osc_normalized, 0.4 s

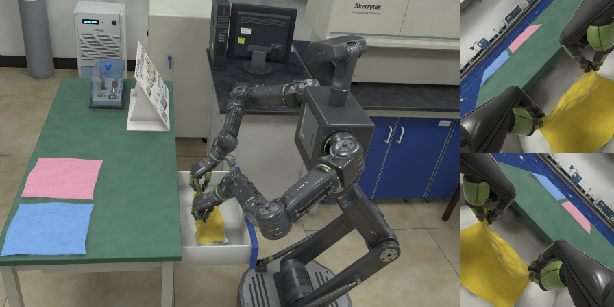R 453 -100 772, -1 1 -100, 97 24 -1, 0, tips 16 36 125, 25 49 125, 8 52 126, -10 43 56, -22 42 51. L 456 64 771, 1 0 -100, -97 23 -1, 0, tips 10 -38 125, 22 -47 125, 6 -52 125, -10 -43 56, -22 -42 51. Base. Camera 626 1368 1918, -16 -82 -55, -99 13 9

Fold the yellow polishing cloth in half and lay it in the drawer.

[-0.122, 0.000, -0.051, -0.006, -0.004, 0.009, 1.00, 0.000, 0.000, 0.000, 0.000, 0.000, 0.000, 0.000, 0.000, 0.000, 0.000, 0.000, 0.000, 0.000, 0.000, 0.000, -0.126, -0.001, -0.051, 0.000, 0.000, 0.000, 1.00, 0.000, 0.000, 0.000, 0.000, 0.000, 0.000, 0.000, 0.000, 0.000, 0.000, 0.000, 0.000, 0.000, 0.000, 0.000, 0.000, 0.000, 0.000]
